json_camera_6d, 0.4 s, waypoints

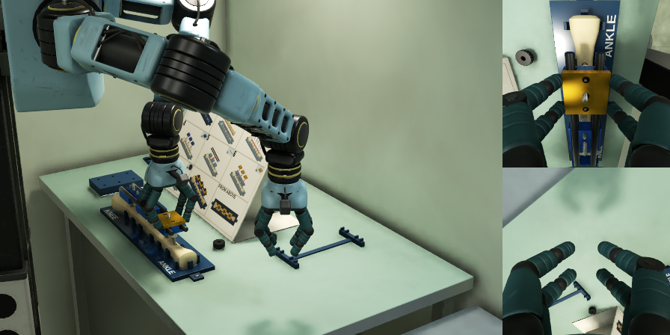R 60 142 1407, 0 93 38, -100 0 1, 24, tips 18 -20 131, 19 21 131, -19 20 131, -19 -20 131. L -177 105 1623, 1 93 38, -86 21 -48, 47, tips 19 31 131, 19 -32 131, -19 -32 131, -19 31 131. Base. Camera 795, 0 -93 -37
{"right": {"position": [0.060, 0.142, 1.407], "rotation": [-0.010, 0.378, -0.926, -1.000, 0.000, 0.011], "gripper": 0.024, "thumb": [0.018, -0.020, 0.131], "index": [0.019, 0.021, 0.131], "middle": [-0.019, 0.020, 0.131], "ring": [-0.019, -0.020, 0.131]}, "left": {"position": [-0.177, 0.105, 1.623], "rotation": [0.518, 0.316, -0.795, -0.856, 0.206, -0.475], "gripper": 0.047, "thumb": [0.019, 0.031, 0.131], "index": [0.019, -0.032, 0.131], "middle": [-0.019, -0.032, 0.131], "ring": [-0.019, 0.031, 0.131]}, "base": [0.000, 0.000, 0.000]}

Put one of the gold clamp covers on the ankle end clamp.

{"right": {"position": [0.060, 0.142, 1.407], "rotation": [-0.010, 0.378, -0.926, -1.000, 0.001, 0.011], "gripper": 0.025, "thumb": [0.018, -0.020, 0.131], "index": [0.019, 0.021, 0.131], "middle": [-0.019, 0.020, 0.131], "ring": [-0.019, -0.020, 0.131]}, "left": {"position": [-0.178, 0.106, 1.623], "rotation": [0.517, 0.317, -0.795, -0.856, 0.205, -0.475], "gripper": 0.034, "thumb": [0.019, 0.032, 0.131], "index": [0.019, -0.033, 0.131], "middle": [-0.019, -0.033, 0.131], "ring": [-0.019, 0.032, 0.131]}, "base": [0.000, 0.000, 0.000]}
